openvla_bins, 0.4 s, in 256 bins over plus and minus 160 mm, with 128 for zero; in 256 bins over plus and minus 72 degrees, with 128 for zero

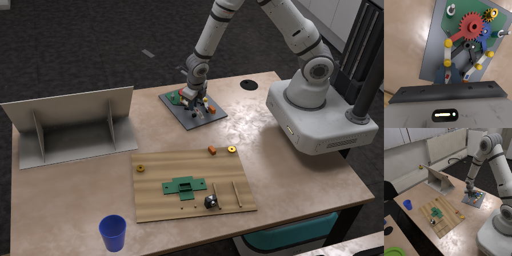R 3 -90 1614, -8 63 77, 58 -60 55, 13. Base. Camera 1076, 6 -74 -67

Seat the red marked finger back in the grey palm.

128 130 131 128 128 128 1 128 128 128
